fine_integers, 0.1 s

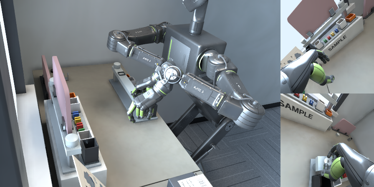R 294 19 117, 3 1 -100, 81 -58 2, 12, tips 18 28 107, 18 64 108, 6 44 65, -10 42 57, -22 41 52. L 430 246 213, 1 1 -100, -98 18 0, 51, tips 15 -14 124, 24 -80 125, 6 -80 125, -10 -41 66, -21 -39 60. Base. Camera 913 983 879, -45 -72 -53, -87 48 10
29379,1917,11684,27912,14322,507,1155,1767,2770,10681,1770,6412,10825,636,4438,6473,-1034,4167,5732,-2170,4090,5206,43041,24594,21309,-20041,24069,38,5079,1507,-1392,12447,2386,-7987,12510,619,-7954,12544,-975,-4055,6551,-2142,-3911,5959,0,0,0

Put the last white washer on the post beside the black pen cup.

29382,1964,10494,27911,14320,523,0,1702,3042,10504,1854,5897,10614,637,4446,6474,-1003,4148,5787,-2121,4052,5237,43009,24605,21238,-20044,24073,83,5134,1490,-1325,12424,2399,-8002,12524,622,-7959,12540,-978,-4052,6524,-2104,-3920,5913,-16,5,-2
